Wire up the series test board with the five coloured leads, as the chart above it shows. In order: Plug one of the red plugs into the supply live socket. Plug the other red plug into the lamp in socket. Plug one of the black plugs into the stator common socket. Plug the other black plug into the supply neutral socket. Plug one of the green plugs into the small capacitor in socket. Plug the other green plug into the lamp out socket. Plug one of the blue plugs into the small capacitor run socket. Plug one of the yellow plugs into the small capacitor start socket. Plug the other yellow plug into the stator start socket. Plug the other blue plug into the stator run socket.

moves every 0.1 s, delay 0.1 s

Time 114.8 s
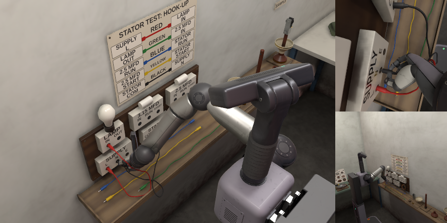C544 R449773455412545514547581534001t512530590i515548593m505538553r491536546e525681452

R496499503t508530475i508471470
R495499504
R493499506i508470469
R492499507
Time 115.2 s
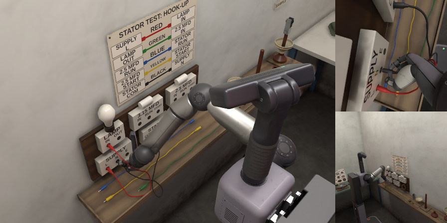C544 R449773455412545514547581534000t512532590i515551594m505538553r491537547e525682452

R492499508
R492499508
hold
hold
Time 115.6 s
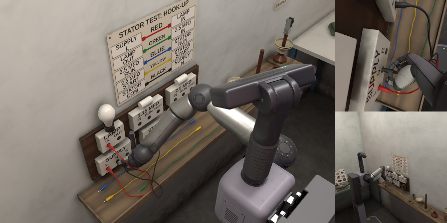C544 R448773456412545514547581534000t512533590i515551594m505538553r491537546e525682452

hold
hold
hold
R499500501t508527476i508469471
R501500499t506520485i506474479m500499502r500499502
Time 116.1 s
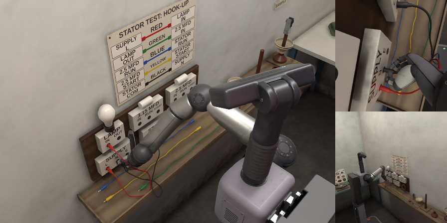C544 R447773456412545514547581534000t512533590i515551594m505538553r491537546e524682452

R502500498t503505496i502490493m500500505r500499504
Rt502491500i499504497m500498507r500498507
Rt502489500i499507498m500499507r500499506
Rt502488501i499508499m500499504r500499507
